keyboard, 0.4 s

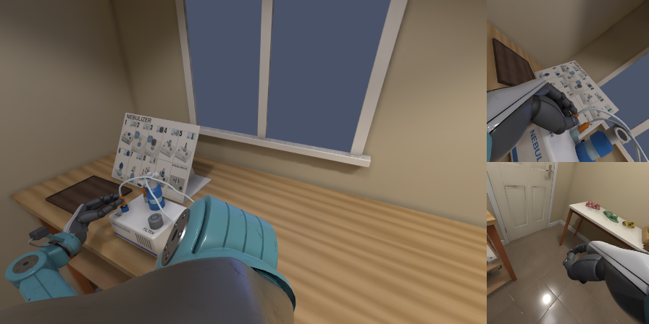R 355 374 -499, -5 93 37, 98 13 -17, 0, tips 33 78 94, 28 110 121, 5 40 64. L -367 387 488, 77 -13 62, 62 -3 -78, 5, tips 16 -36 124, 24 -53 126, 6 -58 126. Base. Head 85 28. Camera 516, 0 47 88, 100 0 0

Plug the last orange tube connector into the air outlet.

L> f11 s1 x5
